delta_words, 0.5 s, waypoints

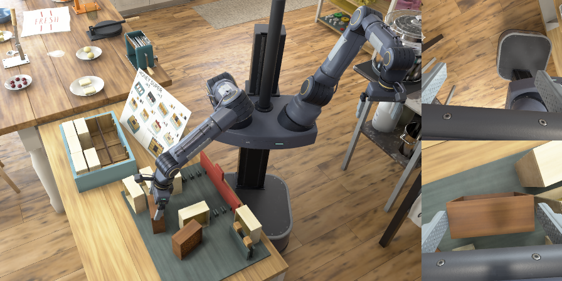R -191 1186 881, -28 96 -1, -25 -6 97, 110. L 584 858 1025, 0 100 0, -100 0 4, 110. Base. Camera 1314, 1 70 72, 100 -2 0

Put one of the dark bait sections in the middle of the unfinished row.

R down 6 away 1 tipnear 3 tipright 1 close 12 L tipaway 0 B500500501
